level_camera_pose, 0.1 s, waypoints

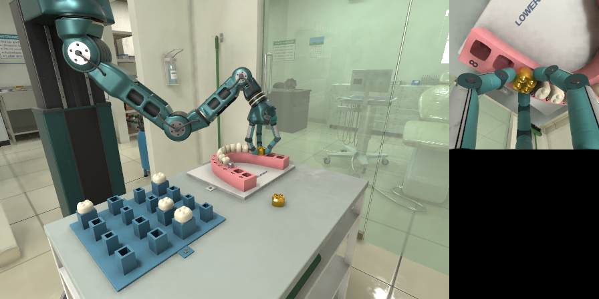R 119 262 764, 0 100 -1, -88 0 48, 29, tips 0 -22 152, 20 12 152, -20 11 152. Base. Camera 321, -1 32 95, 100 2 0
R530565441500600499412500548029t500500500i500500500m500500500 B500500500

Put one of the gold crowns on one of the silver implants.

R530565441500600499412500548036t500496500i502501500m496502500
